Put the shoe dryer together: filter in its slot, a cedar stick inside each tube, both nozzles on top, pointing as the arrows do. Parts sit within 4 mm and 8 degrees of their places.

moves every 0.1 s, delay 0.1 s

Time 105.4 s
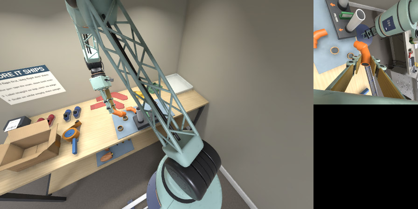C546 R416646379522580444501442418036e451491367

R527477514486509511500
R528478514486509512500
R528479514485510512500
R528481515485510512500
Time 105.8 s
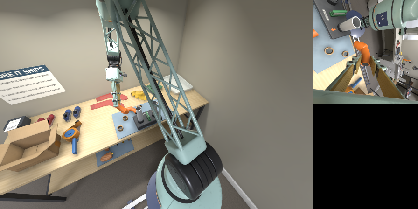C546 R426637384503571430502430429036e465490376

R529483516485509511500
R531485516485509511500
R534487518485509512500
R539490520486508512500
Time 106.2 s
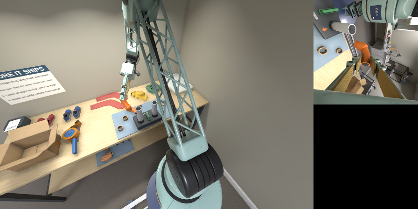C546 R438630390481555418506418444036e482494388

R540496521489506509500
R536503518492504506500
R525509512
R513511506498500500500
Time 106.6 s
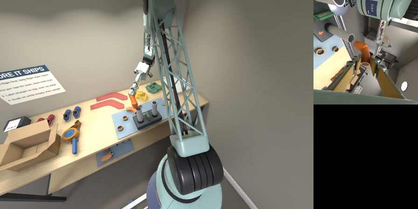C546 R453627399465538414513411456036e499502400

R504508501
hold
R500501500
hold
